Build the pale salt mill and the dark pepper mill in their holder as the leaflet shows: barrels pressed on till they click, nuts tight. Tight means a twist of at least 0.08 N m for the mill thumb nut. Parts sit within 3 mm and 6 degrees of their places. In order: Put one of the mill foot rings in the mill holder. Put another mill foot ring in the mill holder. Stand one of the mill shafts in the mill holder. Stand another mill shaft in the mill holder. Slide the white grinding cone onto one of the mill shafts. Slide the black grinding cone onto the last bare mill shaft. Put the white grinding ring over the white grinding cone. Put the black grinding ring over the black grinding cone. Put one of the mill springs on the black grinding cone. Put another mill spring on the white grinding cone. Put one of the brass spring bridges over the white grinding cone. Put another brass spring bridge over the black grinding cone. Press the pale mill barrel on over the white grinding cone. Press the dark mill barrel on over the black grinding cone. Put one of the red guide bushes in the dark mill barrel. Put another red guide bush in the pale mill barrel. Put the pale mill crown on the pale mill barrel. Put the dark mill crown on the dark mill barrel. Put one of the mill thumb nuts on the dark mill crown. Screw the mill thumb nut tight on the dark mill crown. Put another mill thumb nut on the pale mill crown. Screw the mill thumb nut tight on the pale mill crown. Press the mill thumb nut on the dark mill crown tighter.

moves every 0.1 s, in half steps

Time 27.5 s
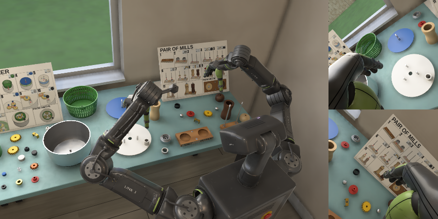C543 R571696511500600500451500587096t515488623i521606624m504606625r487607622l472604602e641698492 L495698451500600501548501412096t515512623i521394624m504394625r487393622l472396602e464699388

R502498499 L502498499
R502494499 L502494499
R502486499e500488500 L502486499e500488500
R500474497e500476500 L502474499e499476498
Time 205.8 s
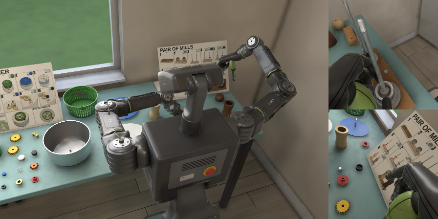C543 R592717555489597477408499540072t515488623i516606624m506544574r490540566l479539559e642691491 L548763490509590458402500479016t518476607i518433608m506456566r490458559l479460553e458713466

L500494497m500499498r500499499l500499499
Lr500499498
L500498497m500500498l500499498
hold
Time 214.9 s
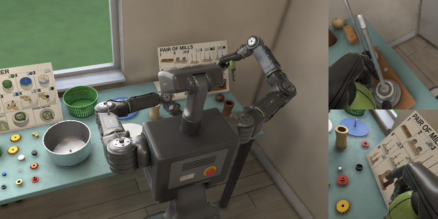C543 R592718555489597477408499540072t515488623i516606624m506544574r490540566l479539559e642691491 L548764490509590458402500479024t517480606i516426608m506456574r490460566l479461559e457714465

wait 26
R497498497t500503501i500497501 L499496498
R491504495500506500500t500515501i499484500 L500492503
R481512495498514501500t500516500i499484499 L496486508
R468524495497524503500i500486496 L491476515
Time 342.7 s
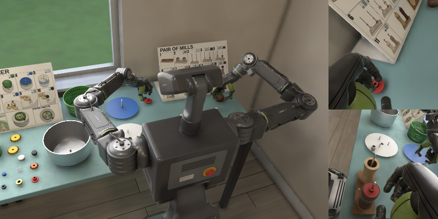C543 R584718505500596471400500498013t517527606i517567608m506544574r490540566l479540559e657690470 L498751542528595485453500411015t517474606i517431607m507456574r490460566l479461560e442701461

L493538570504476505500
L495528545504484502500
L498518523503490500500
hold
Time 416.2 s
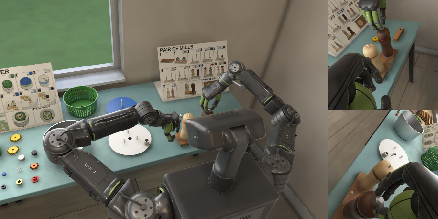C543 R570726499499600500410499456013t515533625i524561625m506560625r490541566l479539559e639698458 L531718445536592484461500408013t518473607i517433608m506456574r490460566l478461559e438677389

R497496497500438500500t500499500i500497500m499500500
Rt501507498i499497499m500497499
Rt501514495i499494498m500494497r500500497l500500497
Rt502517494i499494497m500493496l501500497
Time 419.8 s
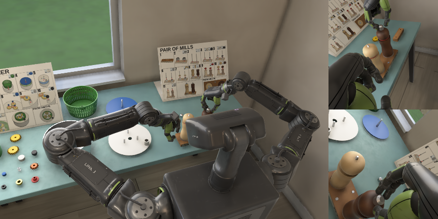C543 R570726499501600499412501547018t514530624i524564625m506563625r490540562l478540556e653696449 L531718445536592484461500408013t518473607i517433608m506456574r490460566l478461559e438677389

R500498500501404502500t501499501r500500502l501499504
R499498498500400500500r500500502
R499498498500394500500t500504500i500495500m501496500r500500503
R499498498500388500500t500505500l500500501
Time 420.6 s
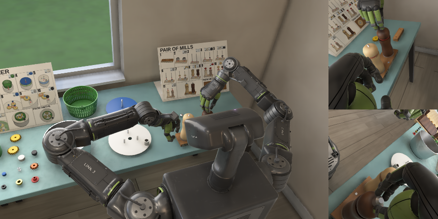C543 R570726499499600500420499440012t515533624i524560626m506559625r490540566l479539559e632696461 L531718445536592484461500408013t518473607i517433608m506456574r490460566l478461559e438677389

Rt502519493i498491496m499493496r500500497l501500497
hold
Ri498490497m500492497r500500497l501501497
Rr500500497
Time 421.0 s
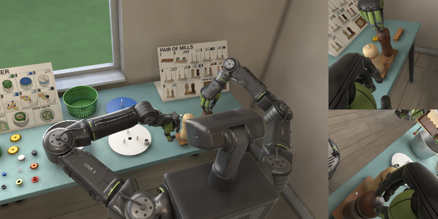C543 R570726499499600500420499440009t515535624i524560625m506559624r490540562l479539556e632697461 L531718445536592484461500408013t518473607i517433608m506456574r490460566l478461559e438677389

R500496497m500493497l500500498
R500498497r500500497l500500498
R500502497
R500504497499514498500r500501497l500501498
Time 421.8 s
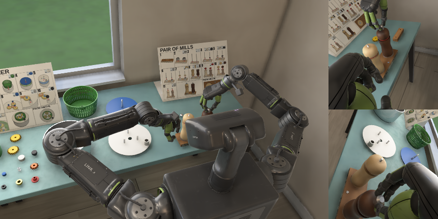C543 R570726499501600500400501504009t514535624i524559626m506558624r490541557l478541552e645698454 L531718444536592484461500408013t518473607i517433608m506456574r490460566l478461559e438677389

R497504497501604502500
R497504497501598502500i498490496r499502499
R497504497501596502500
R497506497500594500500e498502501 Le498500501
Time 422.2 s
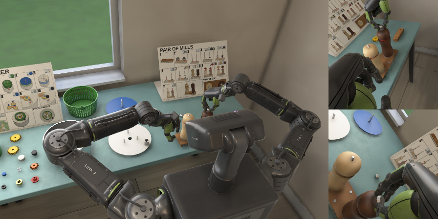C543 R570726499500600500428500570008t514535623i524559625m506558624r490543556l478541551e654695449 L531718445536592484461500408013t518473607i517433608m506456574r490460566l478461559e438678389

R497504497500598500500
R499506498500606500500
R499506498500612500500
R497504497502614499500
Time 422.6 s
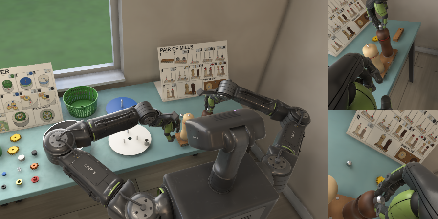C543 R570727499499600499499501600008t514535623i524558625m506558624r490543556l478541551e646696454 L531718445536592484461500408013t518473607i517433608m506456574r490460566l478461559e438678389

R497502497502596499500t502510497i499494498m500496498e423494542
R499500498502554499500t500502500i500499500m500499500
R500498497t500498500i500502500m500502500
R502494496t500497500i500504500m500503500
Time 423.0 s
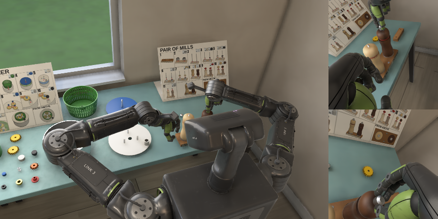C543 R570727499499600500532500595012t513533624i524560625m506560624r490543556l478541551e636695459 L531718445536592484461500408013t518473607i517433608m506456574r490460566l478461559e438678389

R500492497499482498500
R500494497499440498500
R500496497500404500500i500501500m500501500r500499501l500499501
R503496497501392502500t501499500m500501500r500499502l501498503
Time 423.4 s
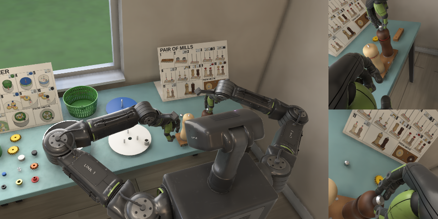C543 R570726499500600500482500598015t514532624i524563625m506562624r490542556l478541551e644695455 L531718445536592484461500408013t518473607i517433608m506456574r490460566l478461559e438678389

R503496497501394502500i499501500m500502501r500498506l501498505
R502496499501400502500r500500505l500500504e540498470
R497496500498402501500t501499501r500500504l500500503
R497496500498404501500r500500502
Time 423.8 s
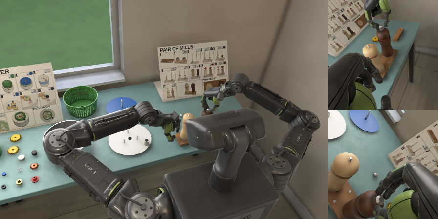C543 R570726499501600499420501560018t515530624i523563625m506563625r490541562l478540556e653695449 L531718445536592484461500408013t518473607i517433608m506456574r490460566l478461559e438677389

R499498498500406503500r500499503l501499502
R500496500501404502500r500499503l501499502
R500498500501398502500r500500502l501500502
R499498498500394500500t500506500i500496500m500496500r500500502l500500502
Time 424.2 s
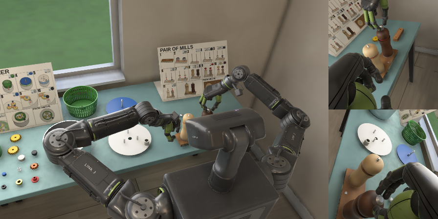C543 R570726499500600500400500490018t515530625i523563625m506563625r490541565l479539558e647698453 L531718445536592484461500408013t518473607i517433608m506456574r490460566l478461559e438678389

R497498497500390500500
R497496497500404500500t500506500i500496500m500495500l500500501
R497496497500446500500t500502499i500499500m501500500
Rt501509497i499496499m500497498r500500499l501500499
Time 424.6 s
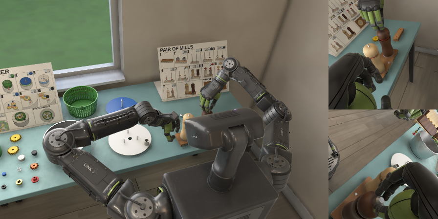C543 R570726499499600499420499440012t515534625i524561626m506561626r490540566l478539560e631698461 L531718445536592484461500408013t518473607i517433608m506456574r490460566l478461559e438677389

Rt501516494i499493497m500494496r500500497l501500497
Rt502519493i499491497m499491496
Rr500500497
R499498498r500500497l501501497
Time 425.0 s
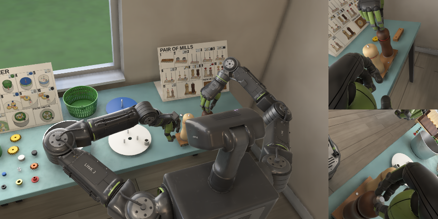C543 R570726499500600500420499440009t515536624i524560625m506560625r490540563l479539557e631698461 L531718445536592484461500408013t518473607i517433608m506456574r490460566l478461559e438677389

Rt501517494i498491497
Rr500500497
Rr500501497l500500498
hold
Rr500501497l500500498
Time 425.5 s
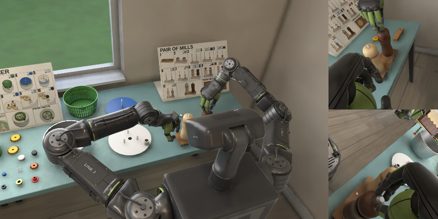C543 R570726499500600500420499440009t515536624i524560625m505560625r490541559l479540553e631698461 L531718445536592484461500408013t518473607i517433608m506456574r490460566l478461559e438677389

hold
R500498497
R500502497r500501499l500501499
R499506498502518499500e518498493
R499506498502560499500
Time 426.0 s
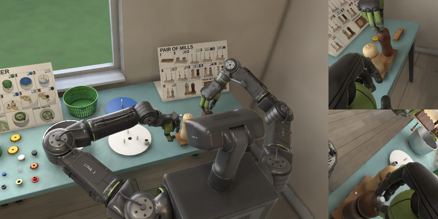C543 R570726499500600500414500450009t514536624i524560625m505560625r490542557l478541551e633698460 L531718445536592484461500408013t518473607i517433608m506456574r490460566l478461559e438678389

R503504497500596500500
R503504497500610500500r499501499l500501499
R502506496500608500500
R499506496501602502500e557486462
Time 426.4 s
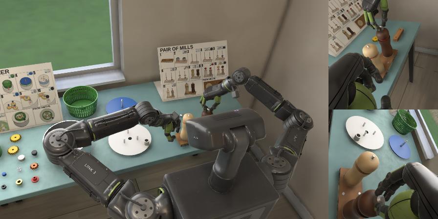C543 R570726499500600500403500525009t514536624i524560625m505560625r490543556l478542551e649698452 L531718445536592484461500408013t518473607i517433608m506456574r490460566l478461559e438678389

R497504497501596502500
R497504497500594500500
R497506497500594500500e498504501
R499506496500600500500
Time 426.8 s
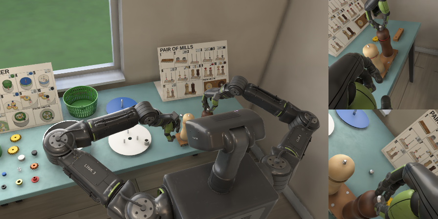C543 R570726499499600500443500582008t514536624i524560625m505560625r490543556l478542550e653696449 L531718445536592484461500408013t518473607i517433608m506456574r490460566l478461559e438678389

R499506498500606500500
R499506498502612499500
R499506498502614499500t504516494
R499504498502594499500t502509497i499495498m500495498e426500539
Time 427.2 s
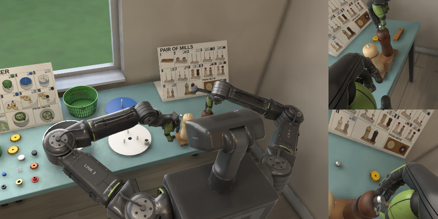C543 R570727499498600500520500598008t515536624i524560625m505560625r490543556l478542550e641696457 L531718445536592484461500408013t518473607i517433608m506456574r490460566l478461559e438678389

R500502497500550497500t500501500i500499500m500499500
R502498499t499498500i500502500m500502500
R503496497t500497500i500504500m500504500e498490501
R502494496500478500500e519476492
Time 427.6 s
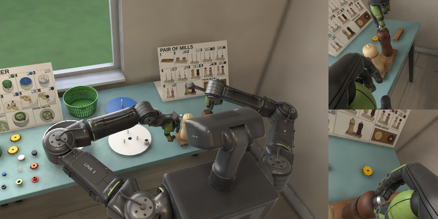C543 R570726499499600500530500595015t514533624i524562625m505562625r490543556l478542550e635695459 L531718445536592484461500408013t518473607i517433608m506456574r490460566l478461559e438677389

R500494497500434500500
R502496496497402500500i500500501m500499500
R503494497500392500500t500498500m500499500r500499502l500499501
R502496499501394502500m501500500r500500504l500499503
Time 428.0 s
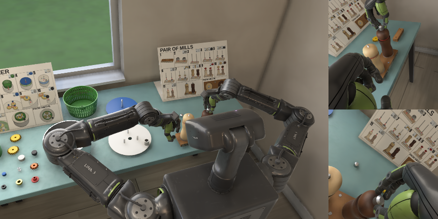C543 R570726499500600500462500592016t514532624i524563626m505562625r490542557l478541551e649694452 L531718445536592485461500408013t518473607i517433608m506456574r490460566l478461559e438678389

R500496500501400502500i499500499r500499504l501498506
R499498498500402503500t501499500r500498506l500500504
R499496498500404503500i500501500m500501501r500499504l500500502
R502496499500406500500r500501503l500500502
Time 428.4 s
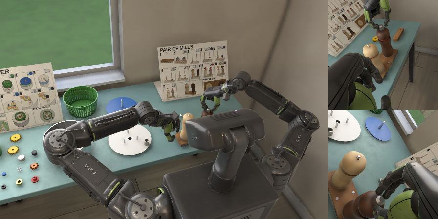C543 R570726499500600500414500551018t515530624i524563625m506563625r490541562l478540556e653696449 L531718445536592484461500408013t518473607i517433608m506456574r490460566l478461559e438678389

R500496500500404500500r500500502
R499498498500398500500r500500502
R499498498500392500500t500504501i500494500m500494500r500498503l501499503
R499498498500390500500r500499502e411496546
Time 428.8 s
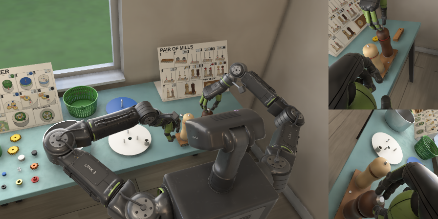C543 R570726499500600500405500468015t515532625i524561626m506561626r490540566l478539559e642698456 L531718445536592484461500408013t518473607i517433608m506456574r490460566l478461559e438678389

R497496497500408500500t500504500i500494500m500494500
R497498497500452500500t500501499i499498499
Rt501509497i499496498m500497498r500500499l500500499
Rt501516495i498493498m500494497r500500497l501500497
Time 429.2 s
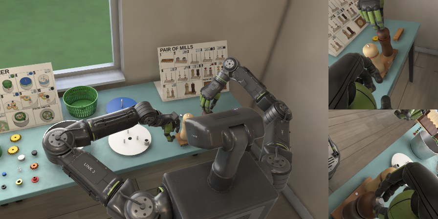C543 R570726499499600500420499440012t515532625i524559625m506558626r490540566l479539560e631697461 L531718445536592484461500408013t518473607i517433608m506456574r490460566l478461559e438677389

Rt502522493i498491497m500492496
Rt502520493i498490497r500500497l501501497
Ri498490496r500500497l501501497
hold
Rr500500497l500500498
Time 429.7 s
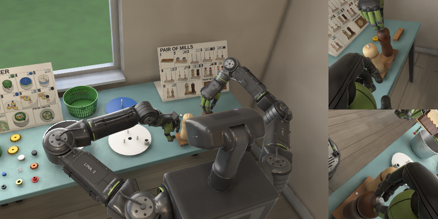C543 R570726499500600500420500441009t515535624i524559625m506559625r490540561l479540555e631697461 L531718445536592484461500408013t518473607i517433608m506456574r490460566l478461559e438677389

R500500497t501518494m499491496r500500497l500500498
R500504497
R500506497500520500500r500501497l500501498
R499506498502564499500e558508473
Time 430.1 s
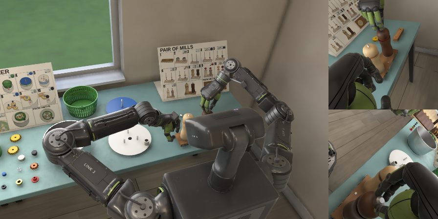C543 R570726499500600500413500451009t514535624i524558625m506558625r490540558l479540552e633698460 L531718445536592484461500408013t518473607i517433608m506456574r490460566l478461559e438677389

R502506499502598499500
R505506496500610500500
R502508496498608501500r500501499l500501499e572494455
R499508496500600503500e554484464
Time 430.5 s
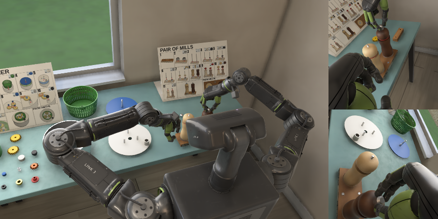C543 R570726499500600500404500527009t514535624i524558625m505558625r490541557l478541551e650697451 L531718444536592484461500408013t518473607i517433608m506456574r490460566l478461559e438677389

R497506497501596502500e532488476
R497506497500596500500t503518494r500501499
R497508497500596500500e497504503
R500508497500600500500e474512519
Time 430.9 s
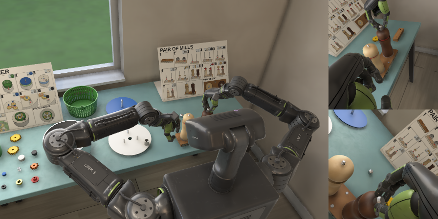C543 R570726499499600500445500583008t515535624i524558625m505558625r490542556l478542551e653696449 L531718445536592484461500408013t518473607i517433608m506456574r490460566l478461559e438678389

R500506497500606500500
R497508497500612500500e434498543
R499508498502614499500e418490548
R499506498500590497500t501509497i499496499m500496498
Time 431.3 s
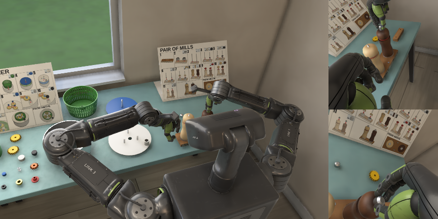C543 R570727499498600501522500598008t515535624i524558625m505558625r490542556l478542551e641695457 L531718445536592484461500408013t518473607i517433608m506456574r490460566l478461559e438678389

R500502497500544497500t499500500i500500501m500500501
R502500496t500498500i500502500m500502500
R503498497t500496500i500504500m500504500
R503494497499476498500i500504499
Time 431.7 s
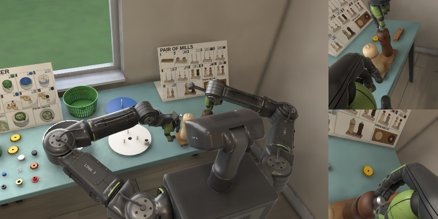C543 R570727499499600500530500595015t514531624i524561626m505561625r490542556l478542551e636695459 L531718445536592484461500408013t518473607i517433608m506456574r490460566l478461559e438678389

R500494497499430498500m500503500
R502494496500400500500r500498502l500499501
R502496496501392502500r500498506l501498505
R500496497500394503500m501501500r500499505l500499504e558498461
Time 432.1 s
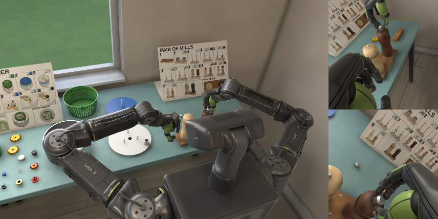C543 R570726499500600500460500592018t514530624i524563625m505563625r490540559l478540554e649696452 L531718444536592484461500408013t518473607i517433608m506456574r490460566l478461559e438678389

R500498500498400501500r500500504l501498504
R500496500501404502500r500500502l501498503
R499496498501406502500r500500502l501498503
R500496500500406503500r500500502l500500502
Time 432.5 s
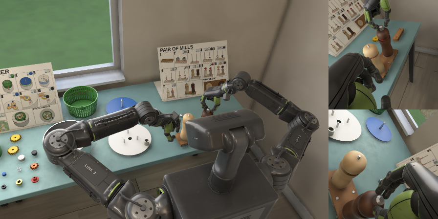C543 R570726499500600500409500542019t514530624i524563625m506564625r490540563l479538557e653696449 L531718445536592484461500408013t518473607i517433608m506456574r490460566l478461559e438678389

R500498500498402501500r500500502
R499498498500396500500r500500502l500500501
R497498497500392500500t501505500i500496500m500495500r500500502l500500502
R497498497500388500500
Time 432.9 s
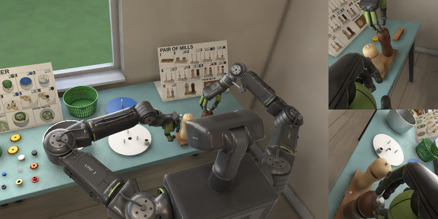C543 R570726499500600499406499466015t515532624i524562625m506562626r490540565l479538559e641699456 L531718445536592484461500408013t518473607i517433608m506456574r490460566l478461559e438678389

R499496498500414500500i500496500m500495500e422488534
R499496498502458499500t500499500i500495500m500500499
Rt500506498i499498499m500497498l500501499
Rt501514495i498495498m499494497r500500497l501500498
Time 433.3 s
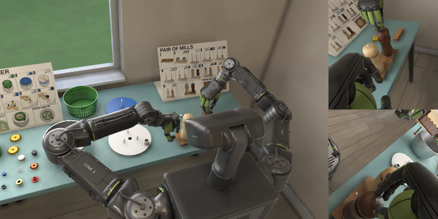C543 R570726499500600500420500440012t515533624i524559625m506560625r490540566l478539559e631697461 L531718445536592484461500408013t518473607i517433608m506456574r490460566l478461559e438677389

Rt501518494m499492497l501500497
Rt501513496m500494498l501501497
R497498497500500500500r500500497l501500497
Rt500511497i499494498
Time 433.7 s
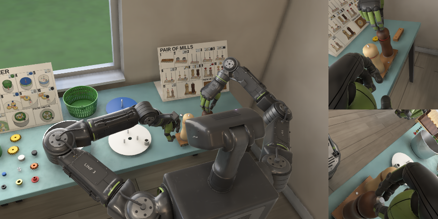C543 R570726499500600500420500440010t516535624i523560625m506560625r491540562l479539556e631697461 L531718445536592484461500408013t518473607i517433608m506456574r490460566l478461559e438677389

Rr499500497l500500498
hold
R500500497r500500497l500500498
R500504497i499495498l500501498
R500506497500526500500
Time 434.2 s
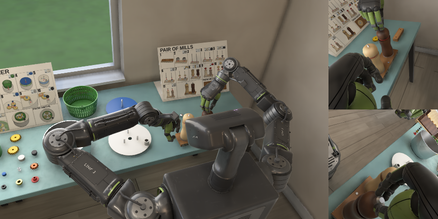C543 R570726499499600500420500440010t516534624i523559625m507560625r490540558l479540553e631697461 L531718445536592484461500408013t518473607i517433608m506456574r490460566l478461559e438677389

R500506497500570500500t500513495i499494498r500501498l500501498
R503506497500600500500t500515495m499493497
R503506497500610500500t501517494i499493498m499492497l500501499e583496453
R500506497500606500500r499501499
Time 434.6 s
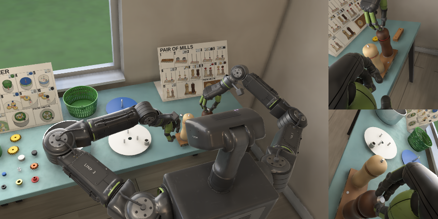C543 R570726499500600500400500501009t515535624i524559625m506560625r491541557l479541551e647698453 L531718444536592484461500408013t518473607i517433608m506456574r490460566l478461559e438677389

R499506496500600500500
R497506497500596500500r499502499
R497506497500594500500
R499506496500594500500e495504504
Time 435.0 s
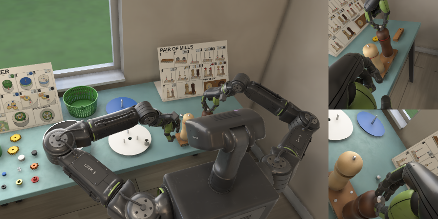C543 R570727499500600500425500567009t514536624i524559625m506560625r490543556l478541551e654696449 L531718445536592484461500408013t518473607i517433608m506456574r490460566l478461559e438678389

R500506497500602500500
R499506498500608500500
R499506498502612499500
R499506498502614499500t502514495e415498548
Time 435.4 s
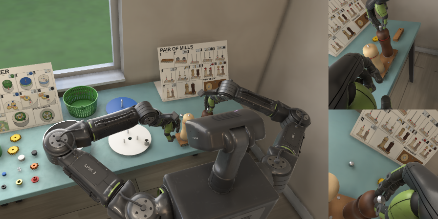C543 R570727499499600500494500600009t514536624i524559625m506560625r490543556l478541551e644697455 L531718445536592484461500408013t518473607i517433608m506456574r490460566l478461559e438678389

R499502498502586499500t501507498i499496499m500496499
R500500497500540497500t500499500i500501500m500501500
R503498497t500498500i500503500m500503500
R503494497t500498500i500503500m500503500e498488501
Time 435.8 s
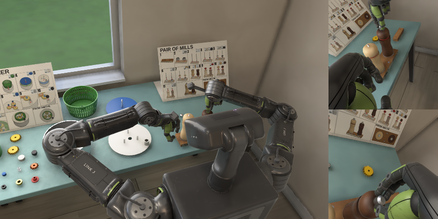C543 R570727499499600500532500595012t514534624i524561625m506561625r490543556l478541551e636696459 L531718445536592484461500408013t518473607i517433608m506456574r490460566l478461559e438677389

R500492497500472500500e525474490
R500494497500426500500
R502496496500398500500
R503494497500392500500
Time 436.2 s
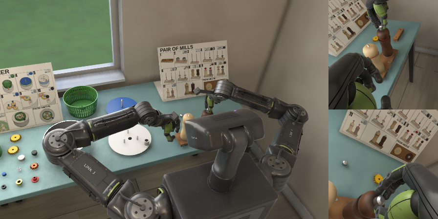C543 R570726499500600500487500599015t514533624i524562625m506563625r490543556l478541551e646694454 L531718445536592484461500408013t518473607i517433608m506456574r490460566l478461559e438678389

R503496497500394500500
R500496500501398502500t500498500m500501500r500499504l500499502
R500498500500404503500i500501500l501497503
R499498498500406503500r500499503l501498505
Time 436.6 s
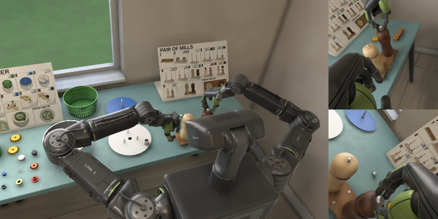C543 R570726499500600500428501570016t514532624i524562625m506563625r490542558l478541552e654696449 L531718445536592484461500408013t518473607i517433608m506456574r490460566l478461559e438678389

R499496498501406502500t501499501r500499505
R499496498500402500500m501500500r500499505
R499498498500396500500m501499500r500499505l500500504
R499498498500390500500t500505500i500496500m500495500r500499503
